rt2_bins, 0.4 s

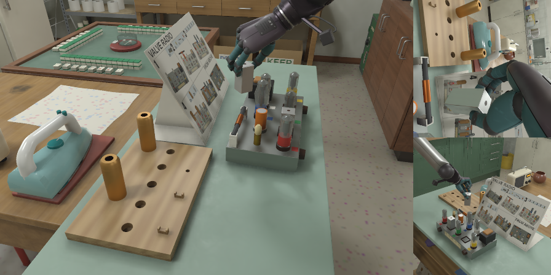R 568 -234 227, 34 -38 -86, 75 66 0, 28, tips 15 26 124, 24 69 125, 6 69 125, -10 43 56, -22 41 51. Base. Camera 476 513 525, 21 -80 -56, -97 -24 -1

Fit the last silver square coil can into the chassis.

0 87 83 137 126 127 74 220 128 128 128 128 128 128 128 128 128 128 128 128 128 128 128 128 128 128
